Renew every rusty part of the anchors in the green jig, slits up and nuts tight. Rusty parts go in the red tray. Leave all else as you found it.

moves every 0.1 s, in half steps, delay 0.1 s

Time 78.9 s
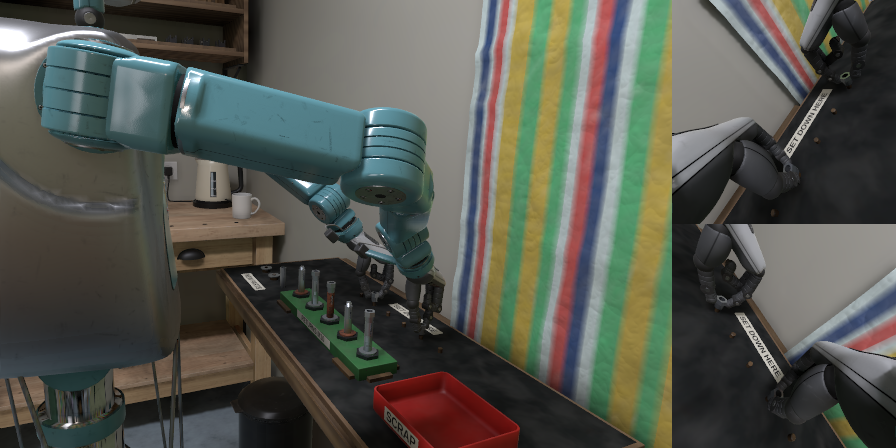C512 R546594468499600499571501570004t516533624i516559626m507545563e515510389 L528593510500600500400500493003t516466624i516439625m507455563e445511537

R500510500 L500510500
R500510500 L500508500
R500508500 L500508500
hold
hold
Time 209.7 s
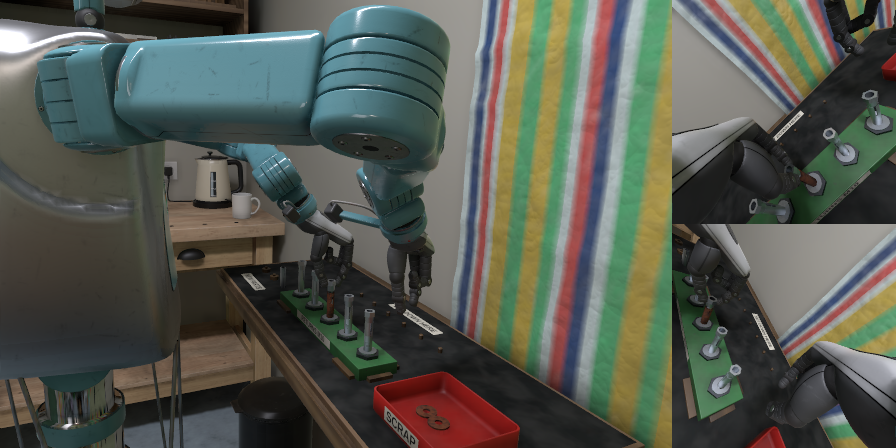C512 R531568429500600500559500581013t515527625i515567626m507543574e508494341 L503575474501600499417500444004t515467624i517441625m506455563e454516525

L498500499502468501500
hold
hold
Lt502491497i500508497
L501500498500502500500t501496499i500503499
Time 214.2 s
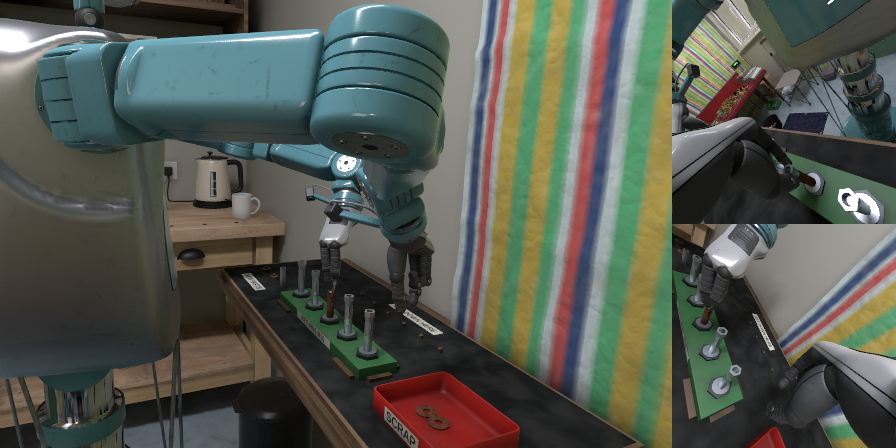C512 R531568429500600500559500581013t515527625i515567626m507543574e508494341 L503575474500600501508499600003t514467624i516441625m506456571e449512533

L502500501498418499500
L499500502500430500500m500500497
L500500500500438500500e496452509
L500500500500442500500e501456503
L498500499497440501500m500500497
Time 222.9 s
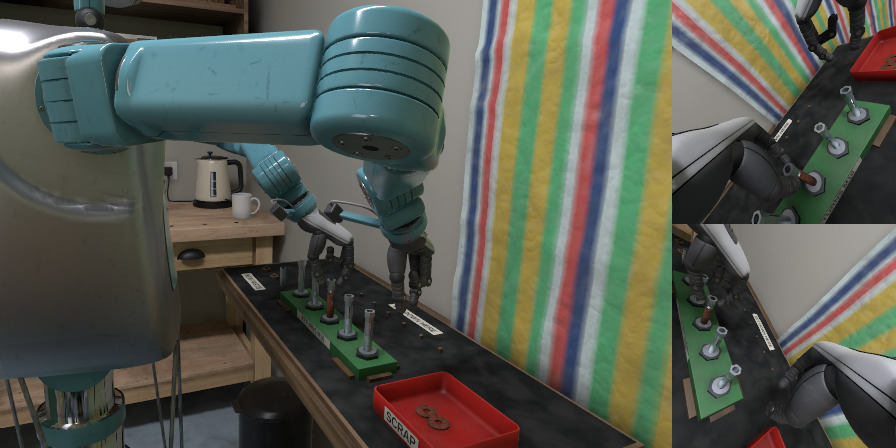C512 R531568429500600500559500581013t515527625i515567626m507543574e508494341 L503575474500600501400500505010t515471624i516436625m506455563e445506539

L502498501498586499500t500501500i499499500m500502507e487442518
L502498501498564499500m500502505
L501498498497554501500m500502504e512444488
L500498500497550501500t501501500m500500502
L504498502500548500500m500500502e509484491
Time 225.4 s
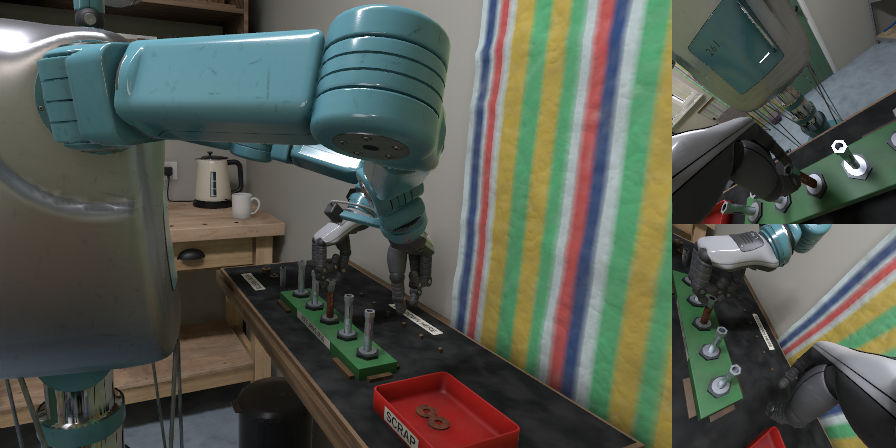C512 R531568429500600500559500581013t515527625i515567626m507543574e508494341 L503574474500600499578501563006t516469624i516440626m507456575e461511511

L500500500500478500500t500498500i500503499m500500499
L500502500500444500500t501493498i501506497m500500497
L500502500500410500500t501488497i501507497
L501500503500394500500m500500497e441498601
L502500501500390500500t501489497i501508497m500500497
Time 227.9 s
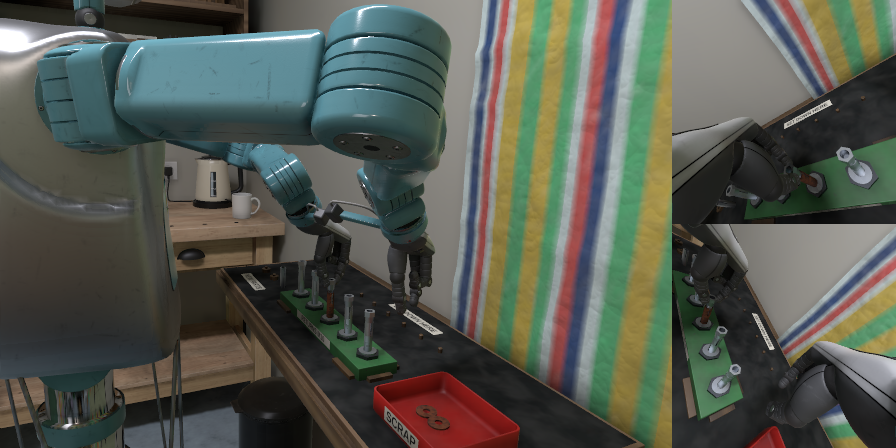C512 R531568429500600500559500581013t515527625i515567626m507543574e508494341 L503574474501600500432501426004t516468624i517441625m507455562e455517521

Lt501494499i500505499
L501500498500502500500t500499500i500501500
L500500500500506500500t500501500i500499500
L500500500500518500500t500502500i500499500e497488512
L500500500499552502500t500502500i500498500
L500500500499588502500t500503500i500498500e466466566
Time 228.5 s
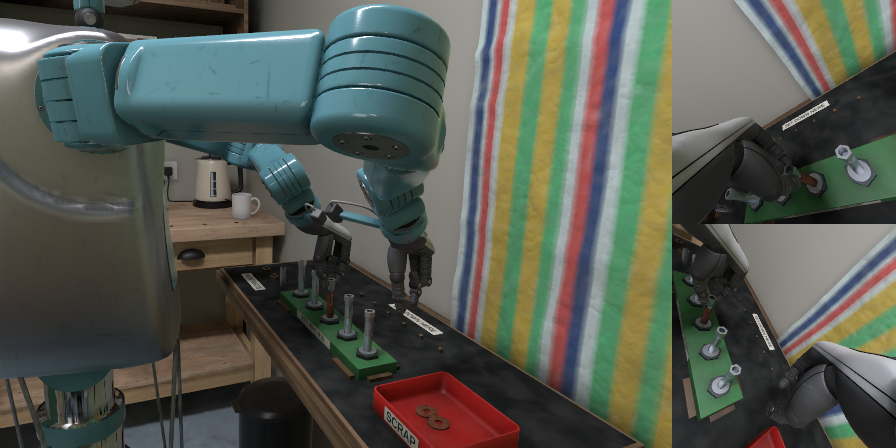C512 R531568429500600500559500581013t515527625i515567626m507543574e508494341 L503574474500600500425501434007t516470624i516439626m507455562e454514525

L500500500500606500500
L500500500500608500500t500500499e453460571
L500500500497610501500t500499500i500499500m500500501
L498500499497608501500e468450542
L500498500498588499500e487442518
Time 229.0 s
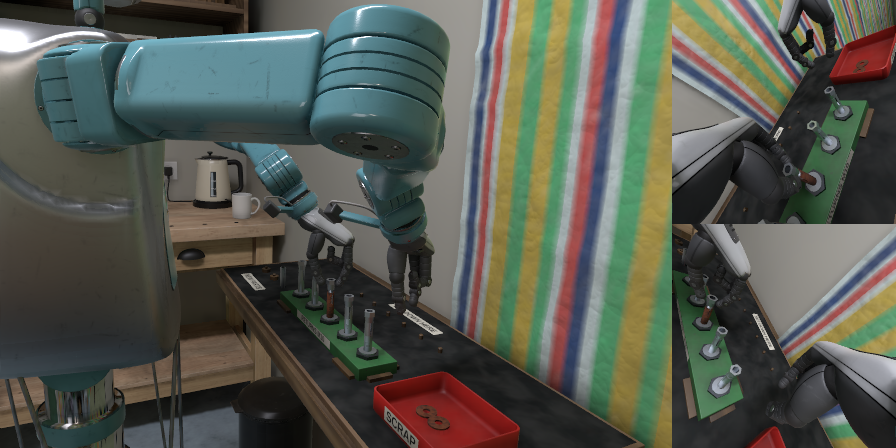C512 R531568429500600500559500581013t515527625i515567626m507543574e508494341 L503574474499600501401499514010t516471623i516437626m507455563e445506539

L502498501498566499500i500499500
L501498498497556501500
L500500500500554500500
L504498502501552498500e508490493
L503498499500550500500t500501500i500499500m500501505e499538502
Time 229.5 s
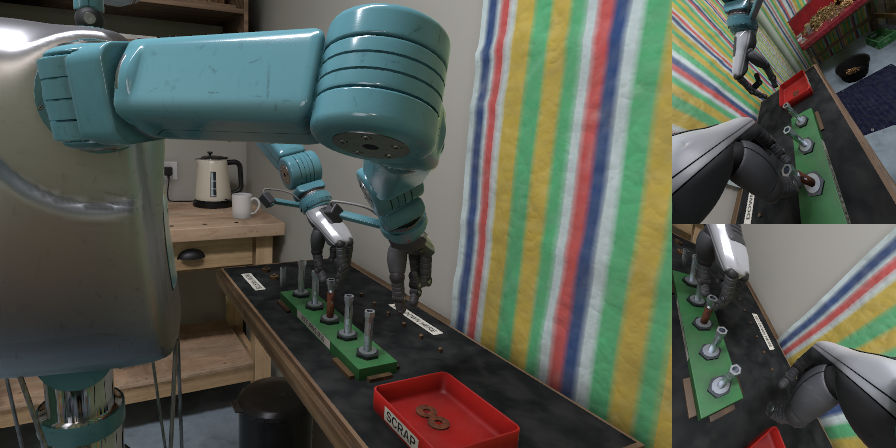C512 R531568429500600500559500581013t515527625i515567626m507543574e508494341 L503574474500600500430500571010t516471624i516436626m507455563e445493540

L501500498499550502500i499498500m500500506e493566506
L498500499500552500500m499500506e493570501
L497500501500566500500t500501501m499501505e505570485
L499500502500588500500m500501504
L498500499500604500500t500501500m500501504
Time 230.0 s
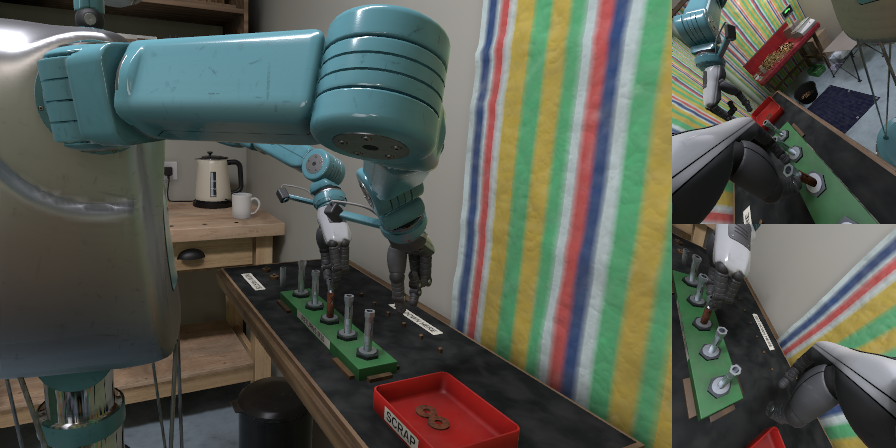C512 R531568429500600500559500581013t515527625i515567626m507543574e508494341 L503574474500600500472500596012t515472624i516434626m506456570e445508539

L499500497500610500500m500500502
L499500497500612500500e565500400
L500500500500610500500m500500501
L500498500503582499500
L500500500503540499500
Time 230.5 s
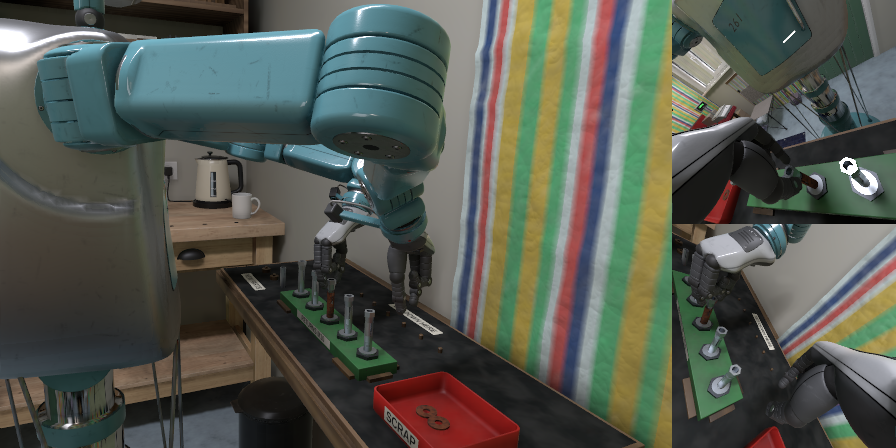C512 R531568429500600500559500581013t515527625i515567626m507543574e508494341 L503574473500600498564502576012t515473624i515434626m506457574e459512517

hold
hold
hold
hold
Lt500497500i500504500
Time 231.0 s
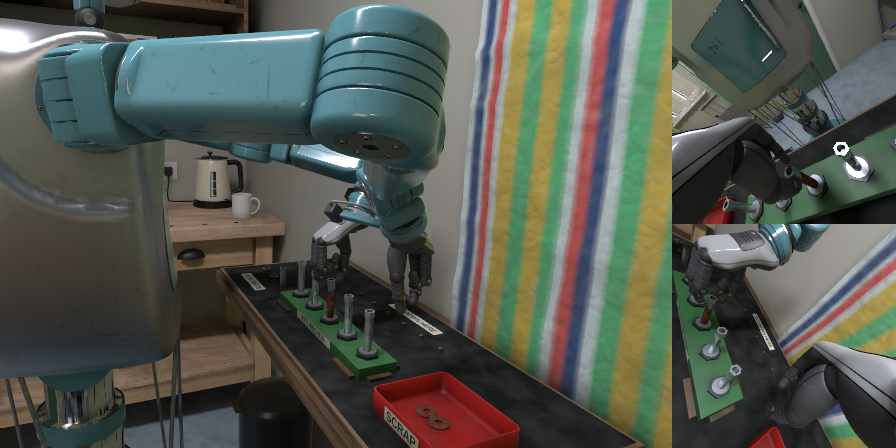C512 R531568429500600500559500581013t515527625i515567626m507543574e508494341 L503574473500600499577501564012t515473624i515434626m506457574e461512512

Lt500496500i500506500
L499500502500498500500t500496500
L500500500500496500500t500496500i501506500
L500500500500492500500t500497500i501506500
L500500500500482500500t500501500i500502499
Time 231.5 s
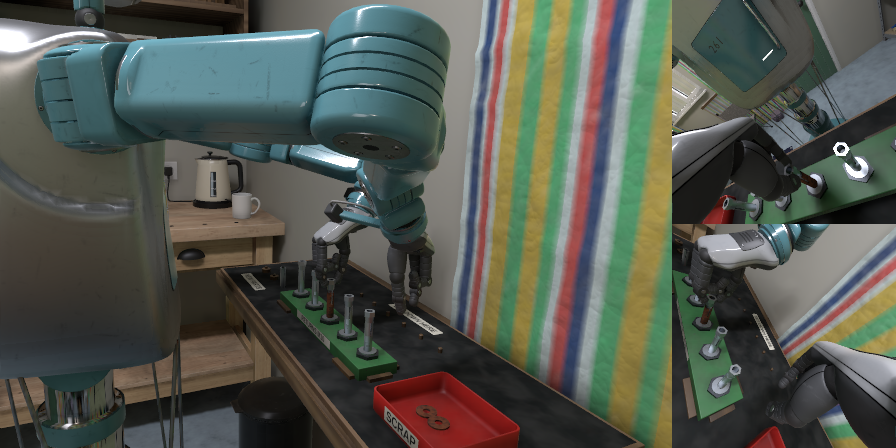C512 R531568429500600500559500581013t515527625i515567626m507543574e508494341 L503574473500600499576500565006t515469624i516439626m506457574e461512512

L500502500500450500500t500496499i500505498m500500499e477500551
L502502501500416500500t501491497i501507497m500500497
L501500503500398500500t501488497i501509497
L499500502500396500500t502489497m500500497e441494592
L500500500500398500500i502510497m500500497
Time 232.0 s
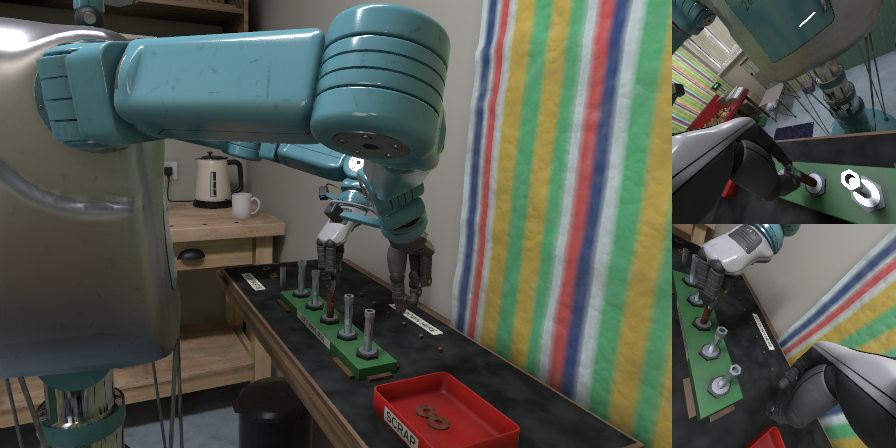C512 R531568429500600500559500581013t515527625i515567626m507543574e508494341 L503574474500600500531500595004t515468624i516442625m506457572e453513527

L502500501498400499500m500500497e455468561
L502500501498414499500m500500497e470452541
L499500502498430499500
L500500500498440499500i501509497m500500497
L500500500500442500500e502452501
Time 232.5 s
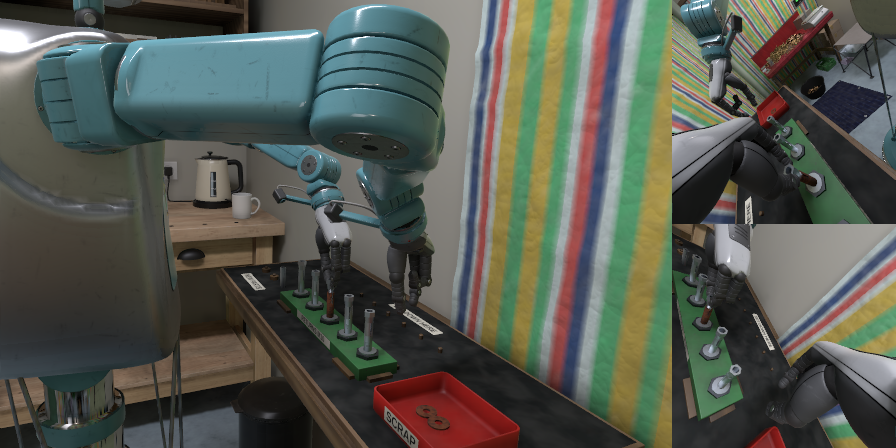C512 R531568429500600500559500581013t515527625i515567626m507543574e508494341 L503574474500600500447500585004t515468624i517442625m506456568e443501542

L498500499500442500500m500500497
L498500499499442502500
L500500500498442499500t503489497m500499498
L501502503500428500500
L501500503500410500500e513546482
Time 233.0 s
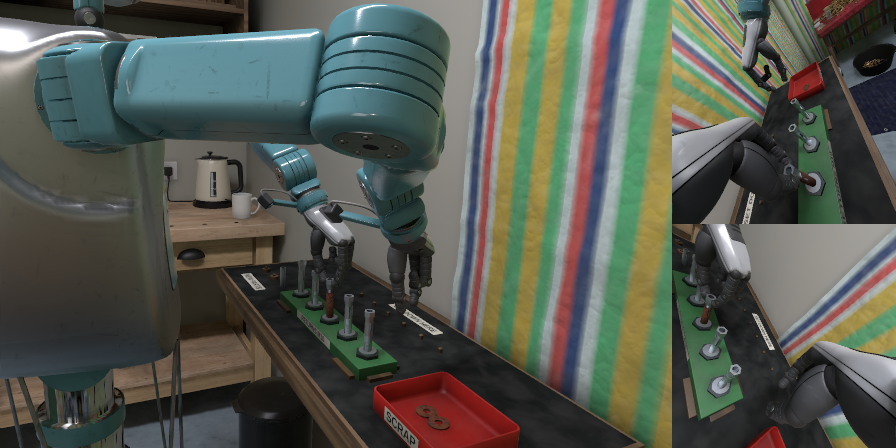C512 R531568429500600500559500581013t515527625i515567626m507543574e508494341 L503574474500600500411500546004t515468624i516442625m507456564e442503542

L502500501500398500500
L503500499501394498500e543540445
L500500500501394498500
L500500500502396501500e548534423
L498500499502396501500
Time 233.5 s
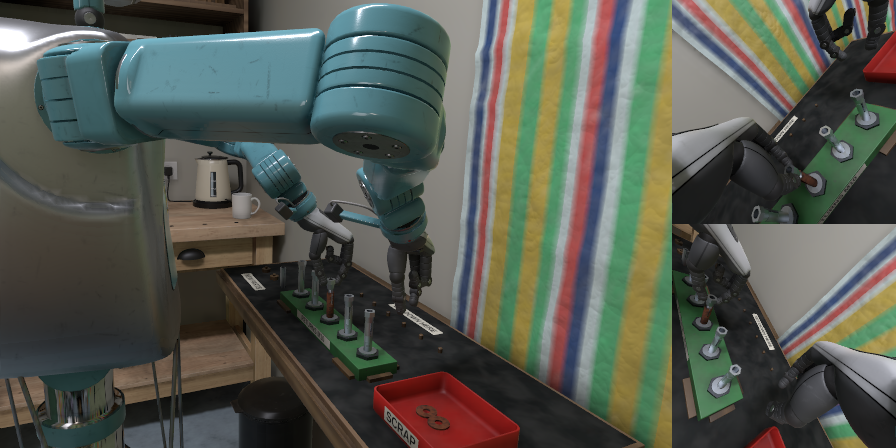C512 R531568429500600500559500581013t515527625i515567626m507543574e508494341 L503574474501600500406500466004t516468624i516442625m507455564e450512532

L498502499502396501500e542520416
L498500499501396503500e544488417
L498498499501396503500e542466422
L498496499502426501500e527474446
L500492500501468498500
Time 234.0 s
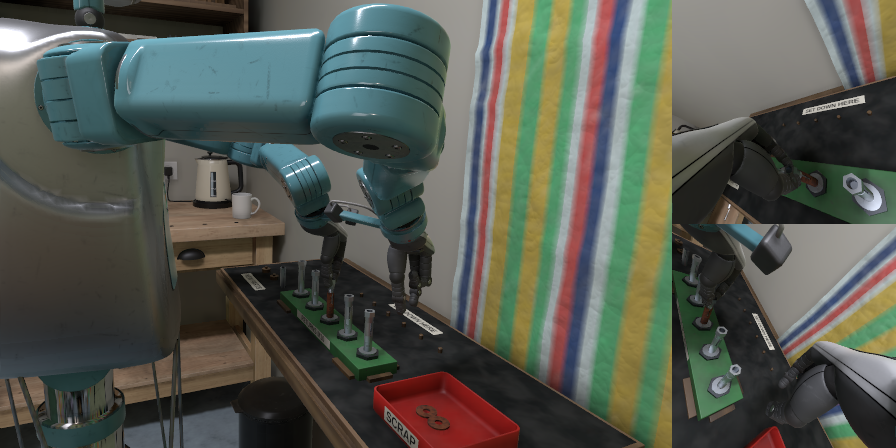C512 R531568429500600500559500581013t515527625i515567626m507543574e508494341 L503574474500600500474500403004t516468624i516442625m507455564e461513511

L500494500
L500498500500500500500
hold
hold
L506494505500510500500e502480505
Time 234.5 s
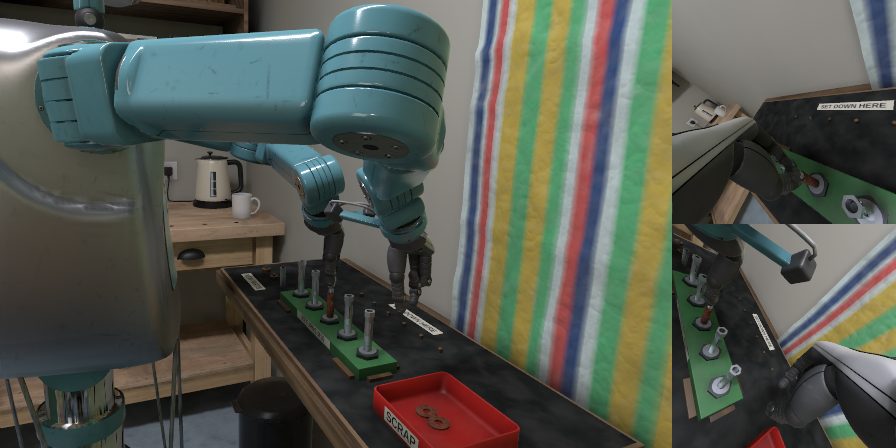C512 R531568429500600500559500581013t515527625i515567626m507543574e508494341 L503573474500600500488500401004t517468624i516442625m507455564e462512508

L517486512500522500500e502460514
L532482521500540500500e498454530
L543484531500558500500e488460545
L550496536500568500500e480478554
L553512537500570500500
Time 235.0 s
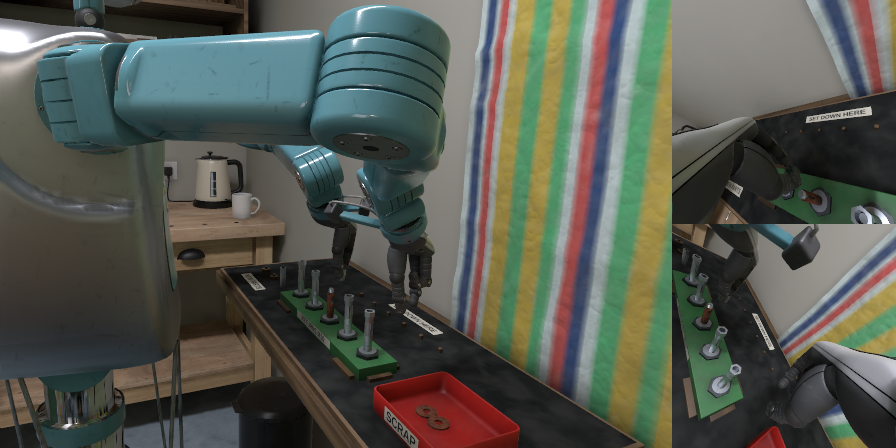C512 R531568429500600500559500581013t515527625i515567626m507543574e508494341 L509570478500600501461501408004t517468624i516442625m507455564e462504514

L553538537500572500500
L554558536498572499500
L553570537498572499500
L553572537498572499500e478526529
L552564537498570499500e485520518
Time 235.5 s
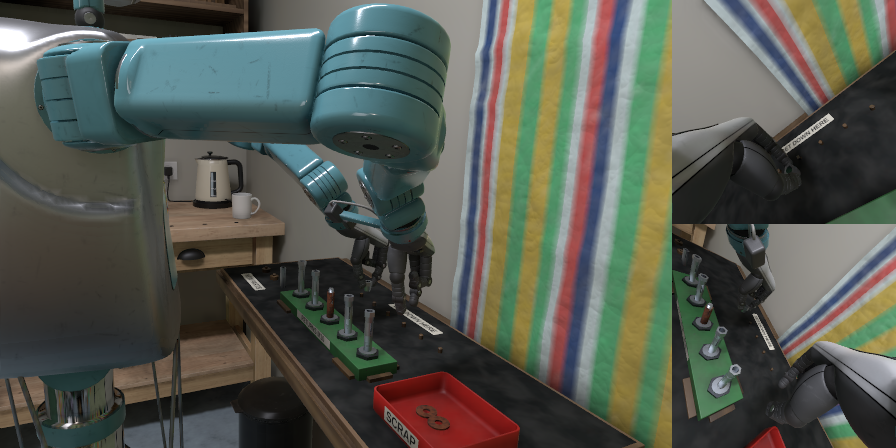C512 R531568429500600500559500581013t515527625i515567626m507543574e508494341 L525582489500600501410500457004t517468624i516442625m507455564e454507527

L549552533498564499500e493518506
L537534525498548499500e498512499
L523520517499532497500e502508496
L512510508t500490497m500499499
L505504502500504500500
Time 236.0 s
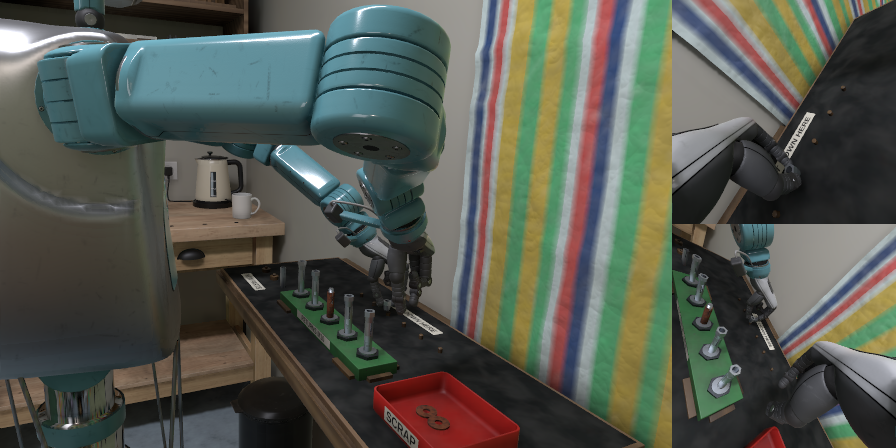C512 R531568429500600500559500581013t515527625i515567626m507543574e508494341 L534592496500600500400500499004t517468624i516442625m507455564e454510528

L500502500500500500500
hold
hold
L501500503
L501502503
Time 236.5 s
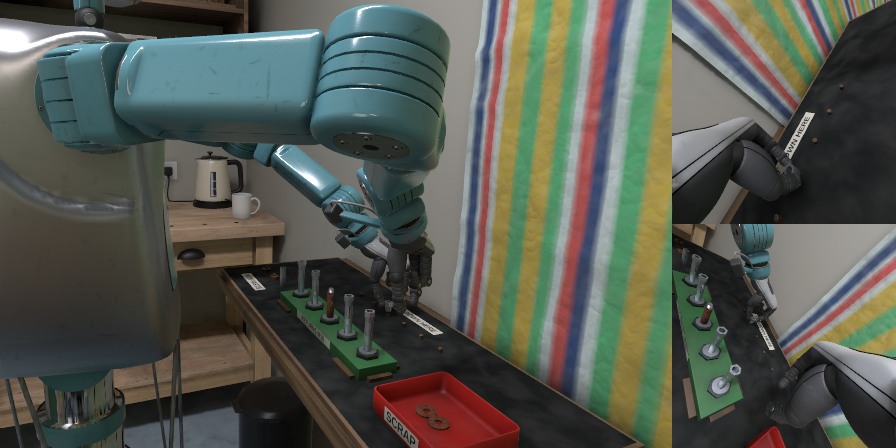C512 R531568429500600500559500581013t515527625i515567626m507543574e508494341 L534593496500600500400500501005t516468624i516442625m507454563e454510527

L502504501
L500506500
L500508500
L500510500
L500510500
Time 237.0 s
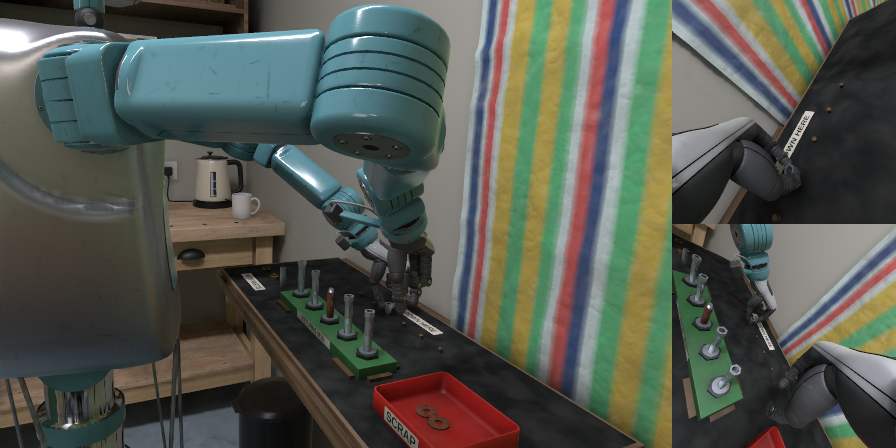C512 R531568429500600500559500581013t515527625i515567626m507543574e508494341 L535594496500600500400500501005t516468624i516442625m507454563e454511527

L500508500
hold
hold
hold
Lt500495499i500505499
R499500502 Lt499500500i500501500
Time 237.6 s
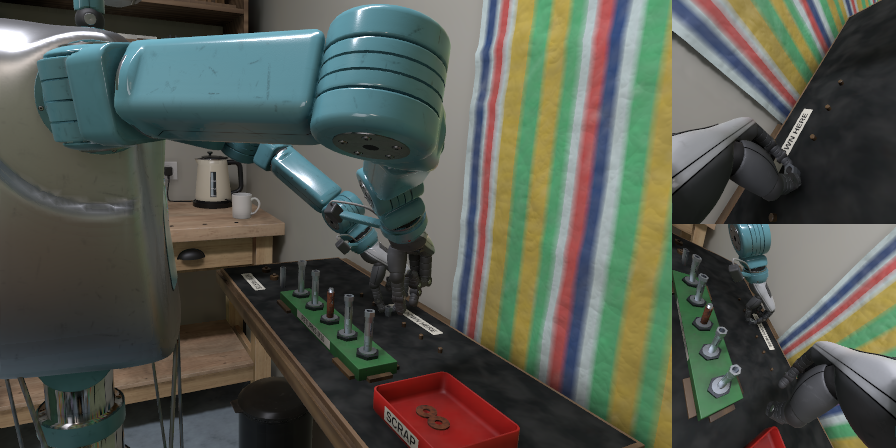C512 R531568429500600500559500581013t515527625i515567626m507543574e508494341 L535595496500600500400500501005t516468624i516442625m507454563e454512527

R492500514 Lt500501500i500499500
R480500528499498502500 L500498500t500502500i500499500
R464500554499496502500 L500488500t500502500i500498500
R451500579500494500500 L500474500t500503500i500497500
R442500594500492500500e531506591 L498452504t500504500i500494500m500502503
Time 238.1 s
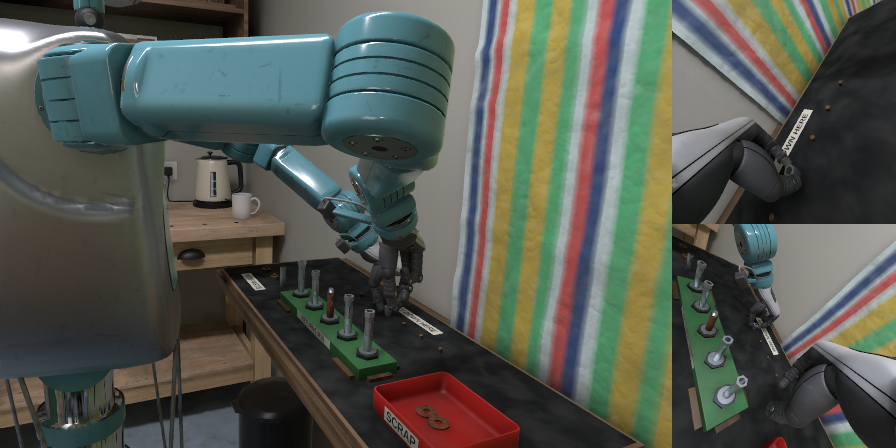C512 R526568437499600500557501582013t515527625i515567626m507543574e513495351 L535594496500600500400500501009t516471624i516439626m507454563e454511527

R437500601500494500500e528504603 L491436509t499502500m500501504
R436500603500494500500e521508608 L469442521500496500500i499496500m500501507
R437500601501492498500e513512607 L444458536500494500500m500500504
R441500592e505508601 L421478554499492502500
R449500578502494501500 L404492566499490502500m500500502
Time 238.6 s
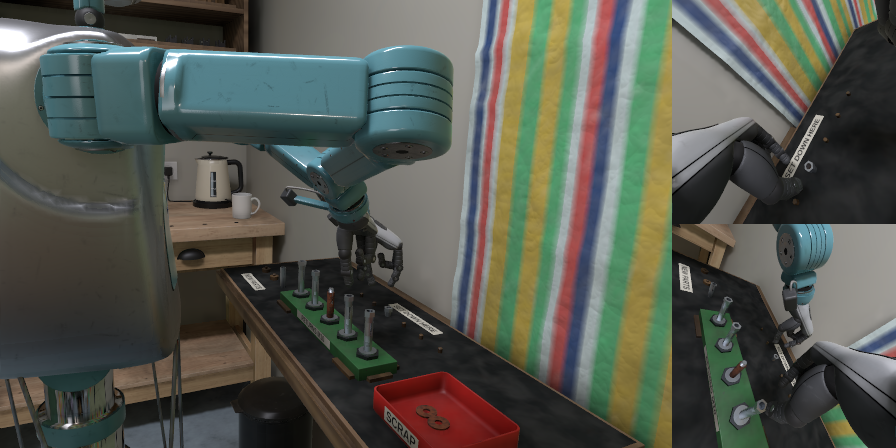C512 R511568461500600499552501585013t515527625i515567626m507543574e517496373 L528581500501600500400501499014t515473624i515433626m507456569e448502536

R465508552 L396500569500488500500e410490573
R480520528 L394502568500488500500m500500502e408492563
R493536510 L394500568499488502500m500500502
R501548503 L394502568499488502500m500500502
R500546500 L396502569499488502500m499500502
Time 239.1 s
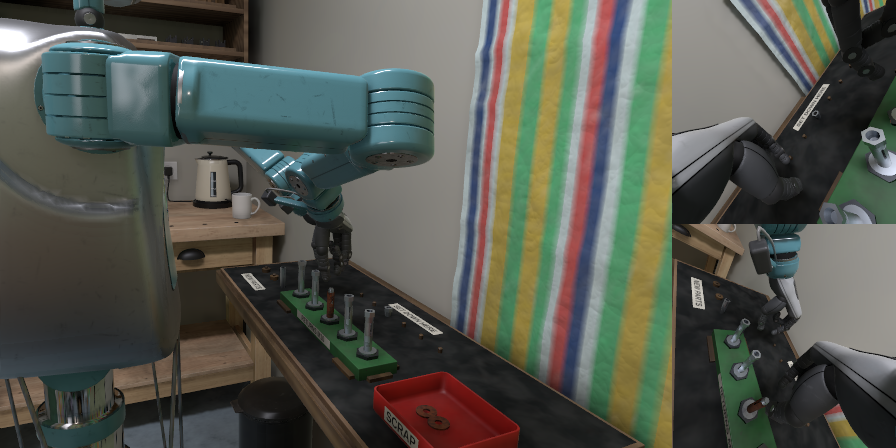C512 R503572474499600500550501587013t515527625i515567626m507543574e516501387 L501580518501600500401501488014t515473624i515433626m507456571e424500555

R500538500 L399502568499490502500m499500502
R501528498 L414500558501492503500
R501518498 L434500543501494503500m500500501e428490509
L463502523500496500500e459494503
L487504509500498500500
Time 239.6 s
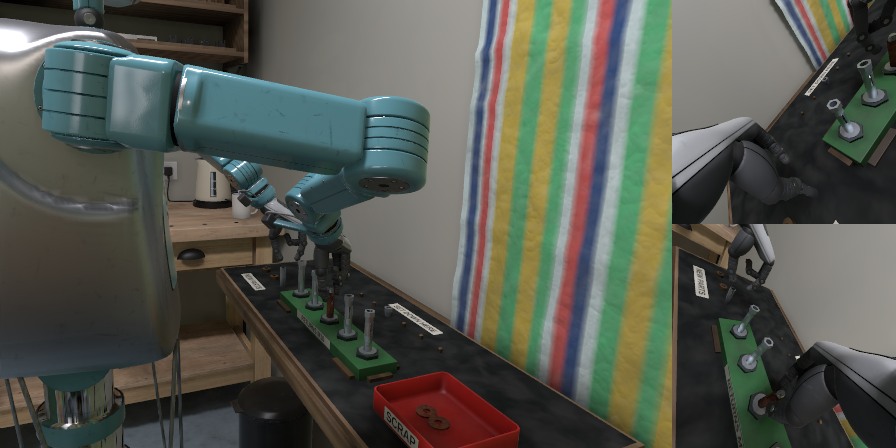C512 R503581474499600500550500587013t515527625i515567626m507543574e516507388 L477580534500600500402500480013t515473624i515433626m506456574e396499562

L497514503
L499524502
L500532500
L502532501
L503526499
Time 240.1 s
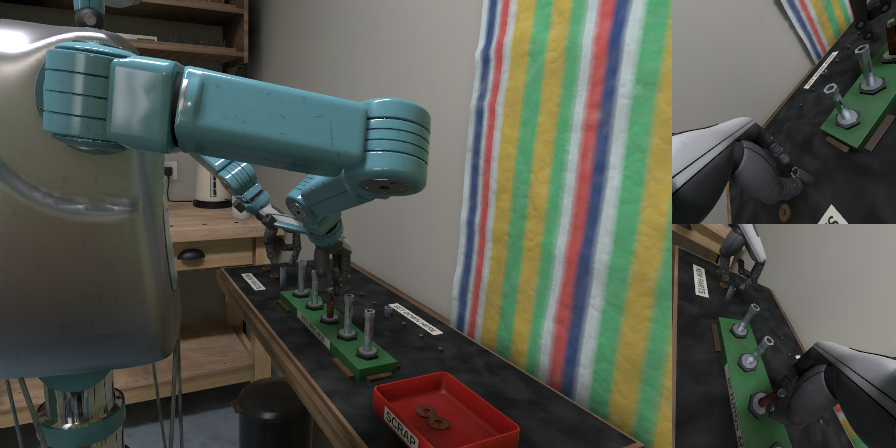C512 R503581474499600500550500587013t515527625i515567626m507543574e516507388 L475586536500600500402500479013t515473624i515433626m506456574e396502562

L500516500
L500508500
hold
L500500500
hold
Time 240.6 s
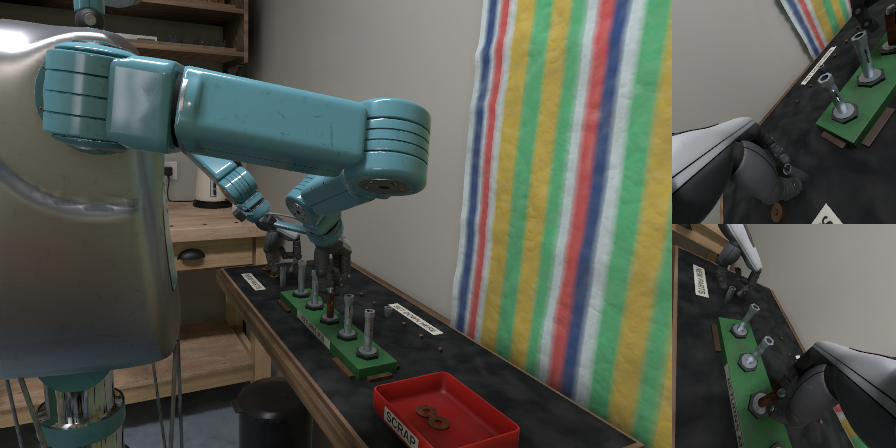C512 R503581474499600500550500587013t515527625i515567626m507543574e516507388 L475589535500600500402500479013t515473624i515433626m506456574e397503562

Rt500503500i500496500 Lt500497500i500505499
R499500502500498500500t500506500i501494500 L498500499500498500500t500495500i500507500
Ri501493500 Lt500495500
Rt500505500i501493500 L498500499500500500500t500496500i501505500
R500500500500502500500t500505500i501494500 L500500500500502500500t500496500i501507500
Rt500505500i501493500 Lt500496500i501507500
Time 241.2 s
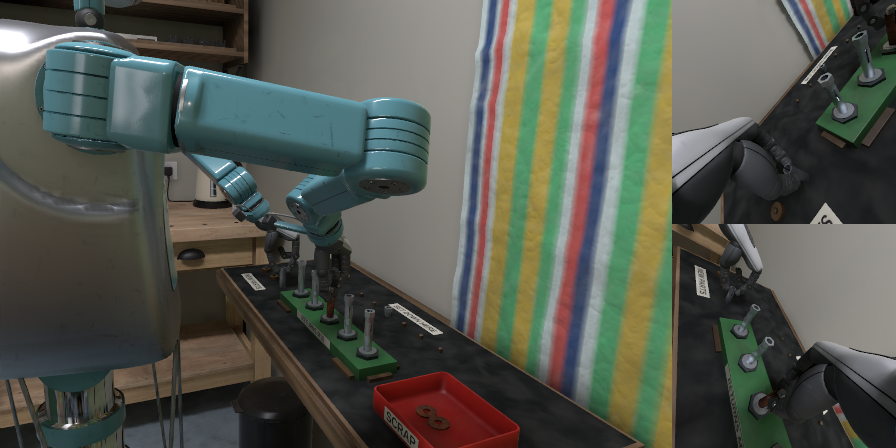C512 R503581474499600500549500587004t515533625i516559626m507543574e516507388 L475589535500600500402500478005t515468624i516440626m506456574e397503562

Rt500503499i500496499 Lt500499500i500503499
Rt501507497i501492496m500500498 Lt501495498i501506497m500500499
R500500500t501511496i502489495m500500497 L498500499t501491497i502509496m500500497
R500490500m500500497 L498490499t501488496i502510496
R500474500t501512497m500500497e502476501 L500474500m500500497
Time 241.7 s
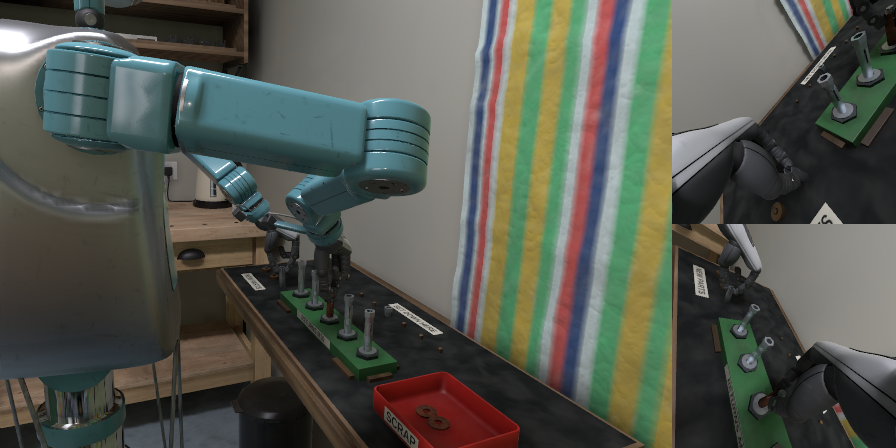C512 R503581474499600500550500587002t515533624i516557625m507544572e516507388 L475589535500600500402500479002t515467624i516443625m506456572e396503562

R500448500m500500497 L500452500i501510497m500500497
R498428499m500500497 L501432498m500500497
R498422499 L505420489500502500500m500500497
R501428498t501511497m500500497 L513416475500504500500
R508450488498502499500e502460486 L526420448500510500500i502511496m500500497e530464496
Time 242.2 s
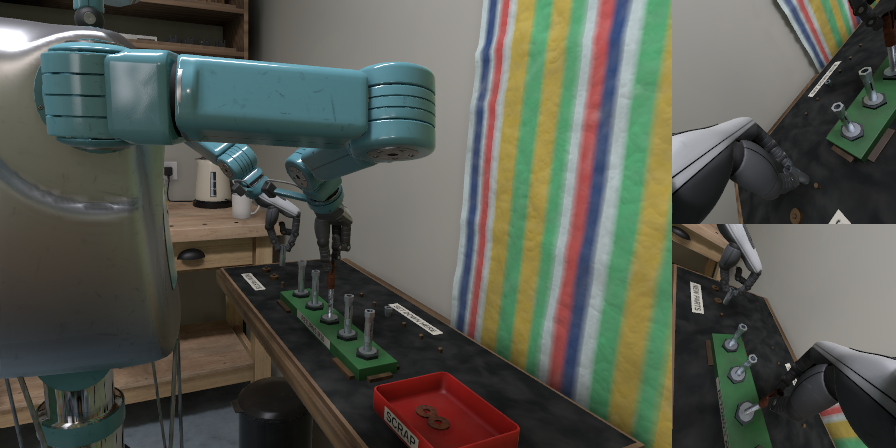C512 R503565474500600500550500587001t515534625i516557625m507544568e517498387 L476573534501600500402501480002t515466624i516443626m506456568e392498562

R517472473498504499500e502472472 L536432420500516500500e562462495
R534488445500510500500m500500497e503486444 L545454402499520502500e585470486
R548496419500516500500e501496415 L550476391499522502500t502490497m500500497e603480481
R558500401500520500500e494498396 L549490386500522500500e612488472
R561500394500520500500m500501499e486498390 L549496386500520500500e610492462
